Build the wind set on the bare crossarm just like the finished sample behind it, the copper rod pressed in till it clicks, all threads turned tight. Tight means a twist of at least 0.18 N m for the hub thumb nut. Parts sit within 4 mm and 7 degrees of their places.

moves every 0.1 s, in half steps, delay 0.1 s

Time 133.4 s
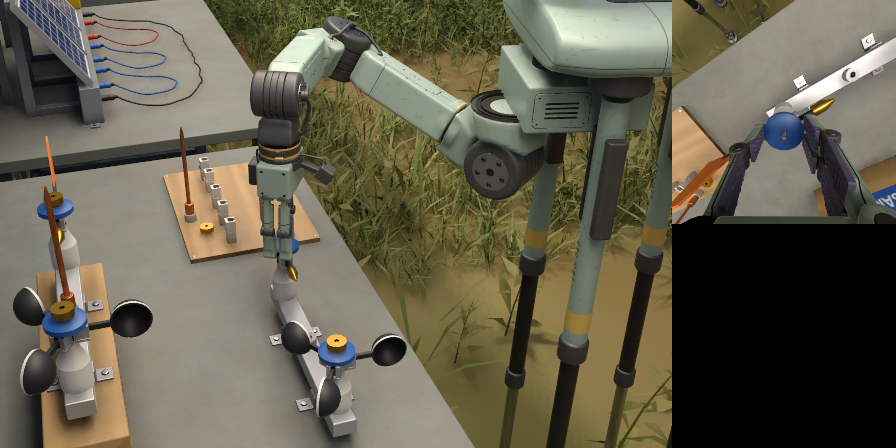C530 R480675543499600500479500402048e503627630

hold
hold
hold
hold
R500476500
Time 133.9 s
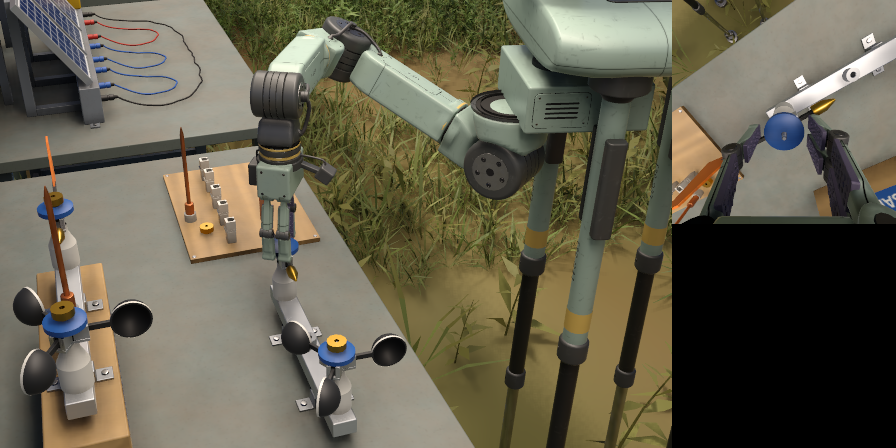C530 R480675543499600500479500402059e502627630

R499452503498502501500
R492430512497512503500
R483424524497526508500e516486513
R474440538492538514500e523496532
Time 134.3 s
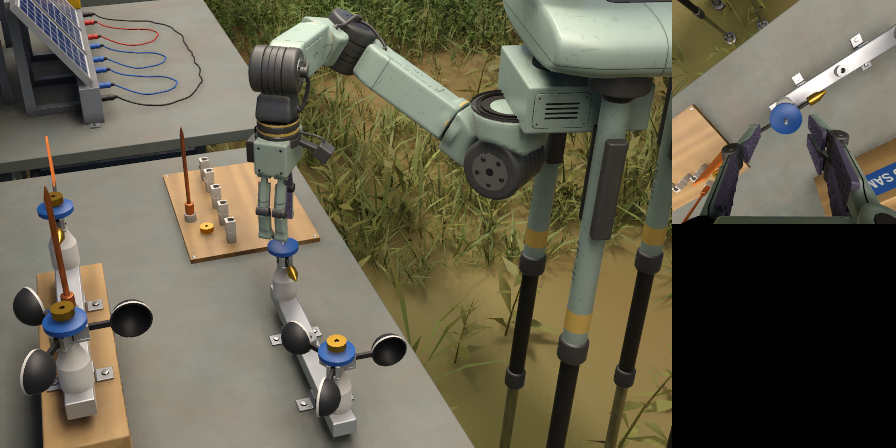C530 R479664545497600499473498404059e504624630

R464462550487548522500e539494551
R456480560484554525500
R459492561484554525500e541514562
R457502561484552525500e528536558
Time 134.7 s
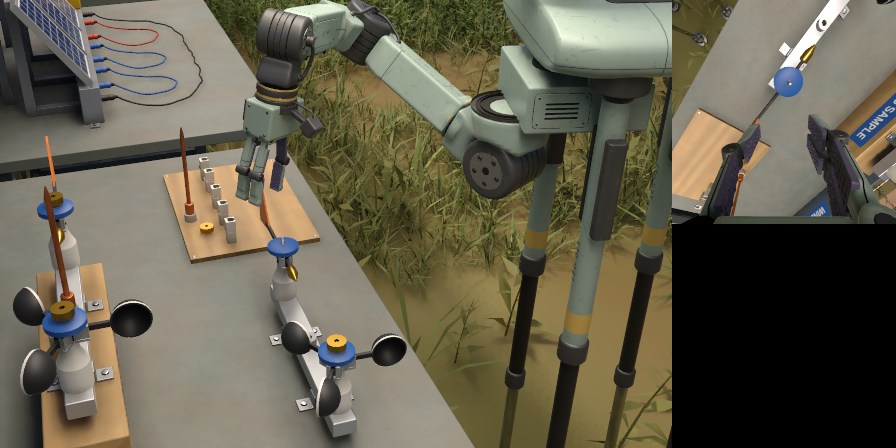C530 R472657556480598493443483420059e512622640

R455508562484552525483e531532554
R456514564483552522500
R456520564481554518500
R454526565482556513500
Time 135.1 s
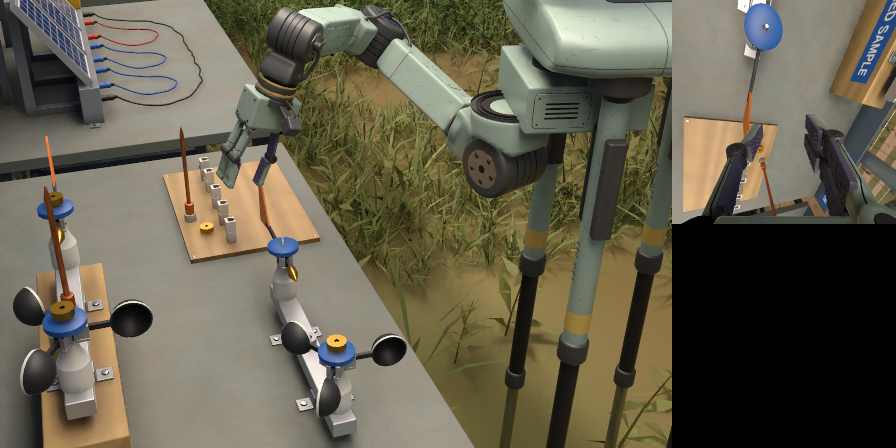C530 R462659569461592493422463450049e519629652

R457530566482556509500
R457534566480556503500
R459538565480554497500
R462540562481554490500
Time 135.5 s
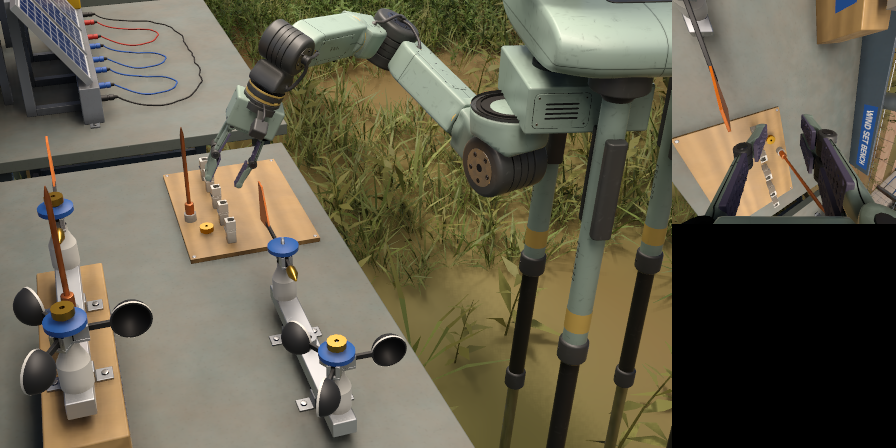C530 R453666583455589497411455491042e526632659

R463542559484554485500
R465546554483554479500
R468550551484554474500
R472550545487550473500
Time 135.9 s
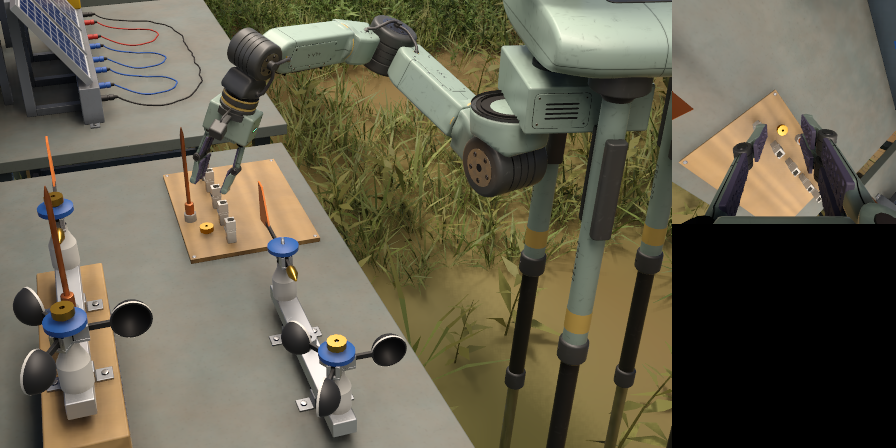C530 R445675595467594501411468532042e526636660

R473552542489550472500
R478552536491550471500
R481556535491550471500
R485556527493544477500
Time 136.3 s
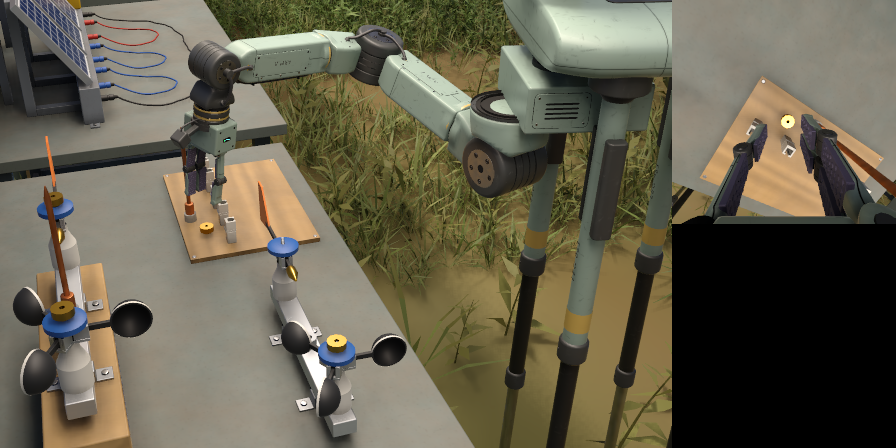C530 R440686604488599501425490565042e519639657

R488554520496536484500
R492548512498526490500
R496542506500514496500
R499526503
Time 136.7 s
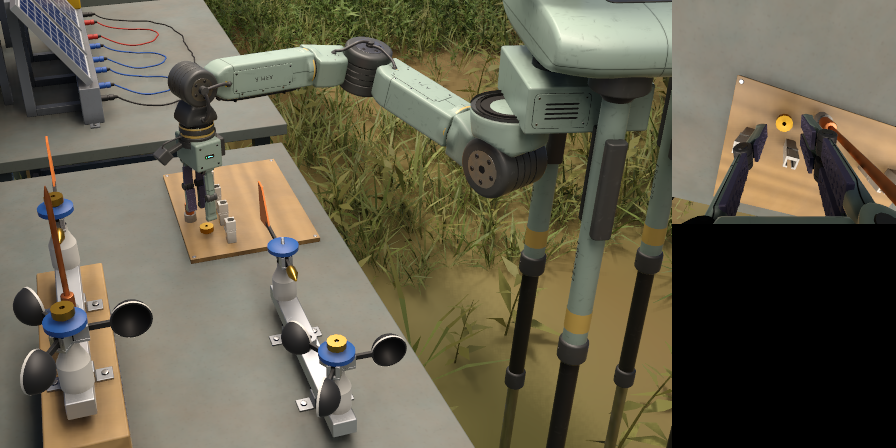C530 R438697608500600500442500581042e515644655

hold
R500500500500500500500
hold
hold
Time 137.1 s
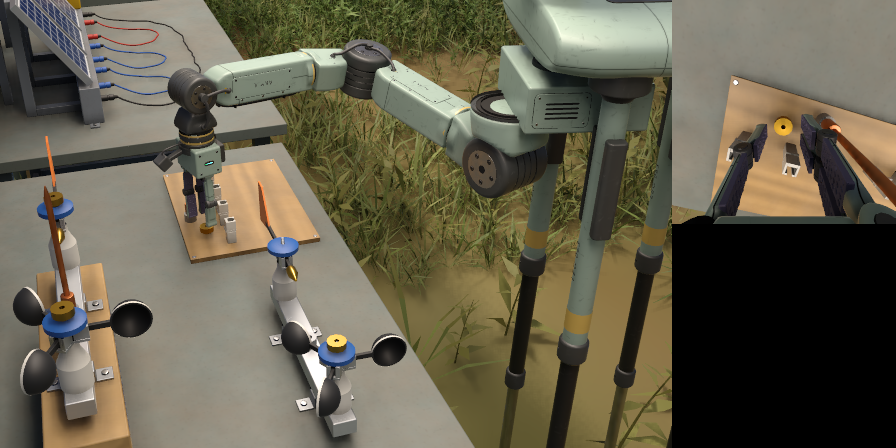C530 R438699608500600500443500582042e515646655

R501510502
R503520501
R503526501
R500526500
